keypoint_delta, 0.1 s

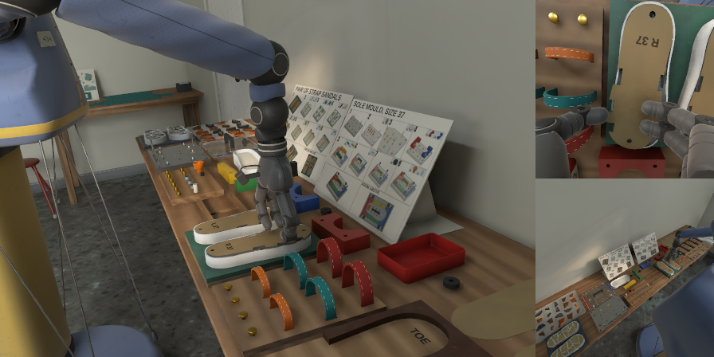R -14 429 911, -1 100 -1, -35 0 94, 46, tips 0 -35 159, 15 34 160, -15 34 160. Base. Camera 474, -3 32 95, 100 9 0

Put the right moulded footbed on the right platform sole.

R520506501503500495501500504t500500500i500500500m500499500 B500500500
